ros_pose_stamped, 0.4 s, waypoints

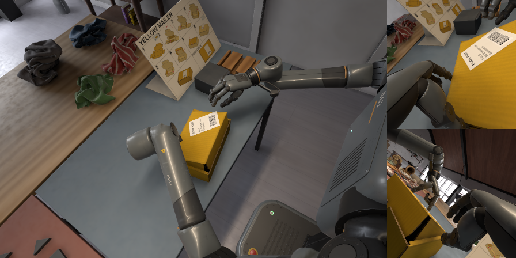R 508 -159 131, 41 52 -75, 47 59 66, 32, tips 17 23 123, 26 71 124, 6 71 124, -13 40 67. L 558 59 76, -30 -9 -95, -70 70 15, 66, tips 17 11 122, 28 -99 126, 6 -44 75, -13 -40 67. Base. Camera 230 311 794, 37 -41 -83, -83 -55 -10
right_pose: {position: {x: 0.5076, y: -0.1589, z: 0.1308}, orientation: {x: 0.307, y: 0.884, z: 0.332, w: 0.118}}
right_gripper: {position: 0.0317}
right_thumb: {thumb_x: 0.0169, thumb_y: 0.0230, thumb_z: 0.1233}
right_index: {index_x: 0.0257, index_y: 0.0712, index_z: 0.1244}
right_middle: {middle_x: 0.0056, middle_y: 0.0714, middle_z: 0.1244}
right_ring: {ring_x: -0.0131, ring_y: 0.0399, ring_z: 0.0668}
left_pose: {position: {x: 0.5577, y: 0.0586, z: 0.0760}, orientation: {x: 0.386, y: -0.909, z: -0.015, w: 0.157}}
left_gripper: {position: 0.0658}
left_thumb: {thumb_x: 0.0172, thumb_y: 0.0111, thumb_z: 0.1216}
left_index: {index_x: 0.0283, index_y: -0.0985, index_z: 0.1256}
left_middle: {middle_x: 0.0056, middle_y: -0.0439, middle_z: 0.0749}
left_ring: {ring_x: -0.0131, ring_y: -0.0403, ring_z: 0.0667}
base: {forward: 0.0000, left: 0.0000, turn_left: 0.000}

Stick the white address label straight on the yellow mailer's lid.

right_pose: {position: {x: 0.5119, y: -0.1473, z: 0.1273}, orientation: {x: 0.272, y: 0.893, z: 0.343, w: 0.103}}
right_gripper: {position: 0.0322}
right_thumb: {thumb_x: 0.0169, thumb_y: 0.0227, thumb_z: 0.1233}
right_index: {index_x: 0.0257, index_y: 0.0717, index_z: 0.1245}
right_middle: {middle_x: 0.0056, middle_y: 0.0718, middle_z: 0.1245}
right_ring: {ring_x: -0.0132, ring_y: 0.0398, ring_z: 0.0668}
left_pose: {position: {x: 0.5570, y: 0.0585, z: 0.0722}, orientation: {x: 0.384, y: -0.910, z: -0.013, w: 0.157}}
left_gripper: {position: 0.0509}
left_thumb: {thumb_x: 0.0157, thumb_y: 0.0076, thumb_z: 0.1221}
left_index: {index_x: 0.0283, index_y: -0.0941, index_z: 0.1266}
left_middle: {middle_x: 0.0056, middle_y: -0.0439, middle_z: 0.0750}
left_ring: {ring_x: -0.0133, ring_y: -0.0403, ring_z: 0.0668}
